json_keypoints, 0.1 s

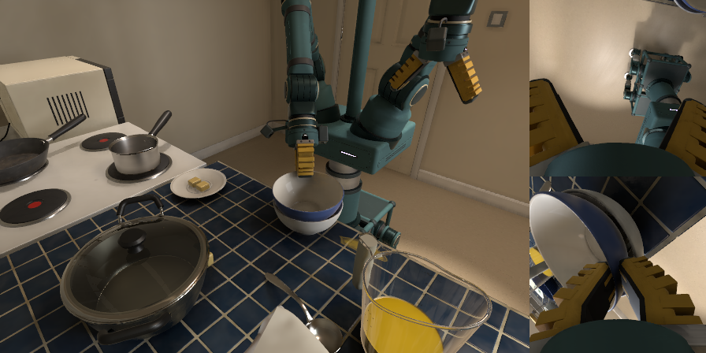R 527 173 96, 41 41 -81, -57 -57 -58, 3. L 417 365 288, 0 0 -100, 0 -100 0, 85. Camera 1022 540 456, -61 -61 -51, -70 72 -2
{"right": {"points": [477.1, 123.4, 193.4, 533.1, 179.7, 102.6, 519.9, 166.5, 89.2]}, "left": {"points": [416.7, 365.0, 407.7, 416.6, 312.4, 287.7, 416.6, 417.7, 287.7]}}

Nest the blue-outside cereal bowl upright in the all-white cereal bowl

{"right": {"points": [475.4, 122.2, 185.9, 531.1, 178.0, 94.8, 519.6, 166.6, 83.0]}, "left": {"points": [416.4, 364.8, 407.8, 416.3, 312.3, 287.8, 416.2, 417.4, 287.9]}}
